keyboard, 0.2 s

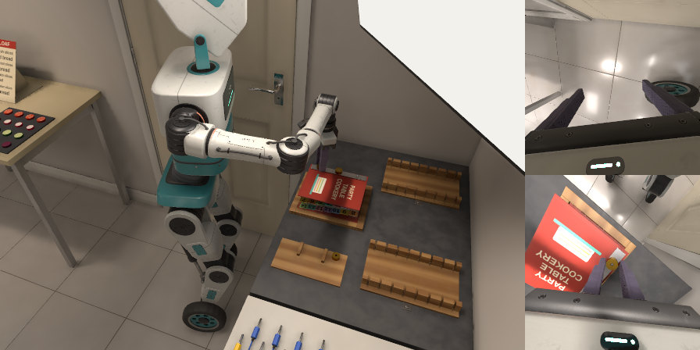R 201 943 1110, 0 100 0, -17 0 99, 31. L -415 1467 1481, -34 94 3, 94 34 -5, 128. Base. Camera 1860, -1 67 75, 100 2 0

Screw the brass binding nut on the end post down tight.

R> q26
